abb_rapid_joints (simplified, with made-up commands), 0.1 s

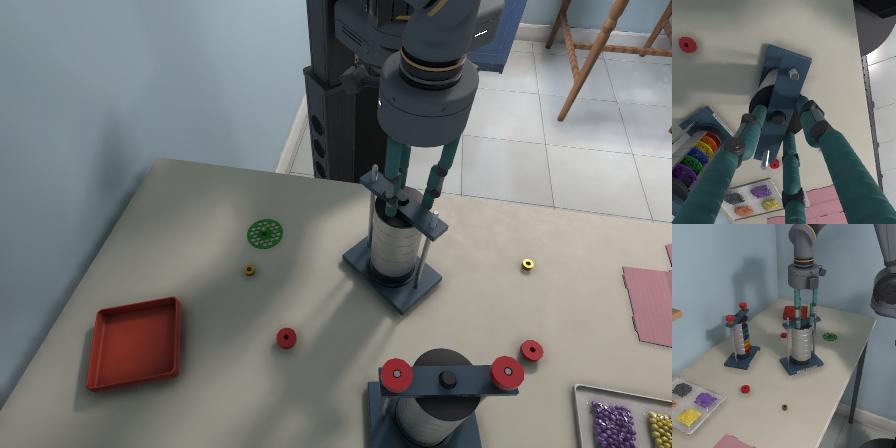R joints 44 -11 9 125 -15 54 -116, 397 -261 202, -1 0 -100, -93 36 0, 43. Torso joints 796. Base. Camera 668 -539 657, -50 30 -81, 54 84 -2
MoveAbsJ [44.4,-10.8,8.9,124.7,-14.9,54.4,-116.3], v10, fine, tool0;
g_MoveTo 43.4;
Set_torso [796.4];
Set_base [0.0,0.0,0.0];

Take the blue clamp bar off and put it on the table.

MoveAbsJ [44.5,-11.0,7.5,123.2,-15.8,57.7,-117.3], v60, fine, tool0;
g_MoveTo 29.5;
Set_base [0.1,0.1,0.0];
